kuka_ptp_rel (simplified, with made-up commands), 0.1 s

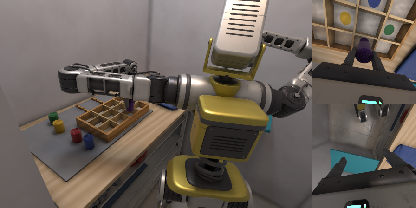R joints 127 46 -92 121 -55 97 -103, 308 -147 302, 0 0 -100, 0 100 0, 110. L joints 76 97 -78 131 -90 87 98, 283 376 115, 0 0 -100, 90 -44 0, 44. Torso joints 377. Base. Camera -481 190 582, 86 5 -51, 10 -99 7

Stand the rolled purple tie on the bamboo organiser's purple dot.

L: PTP_REL {A1 -1.14, A2 0.01, A3 -1.04, A4 -0.07, A5 -1.10, A6 -1.83, A7 -0.03}
L: GRIP(35.7)
